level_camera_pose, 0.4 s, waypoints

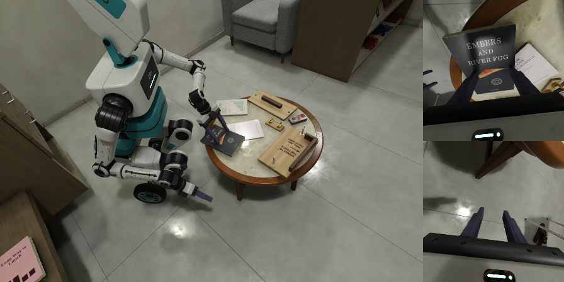R -175 1042 486, 57 82 -4, 68 -50 -54, 50. L -74 909 782, 38 89 -24, 62 -5 78, 82. Base. Camera 1364, -11 77 63, 99 14 0
R456760371557582496568450446050 L482727446538589476562495578082 B500500500

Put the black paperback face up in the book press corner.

R456760371558582497568450446050 L468729456537590477562495578082
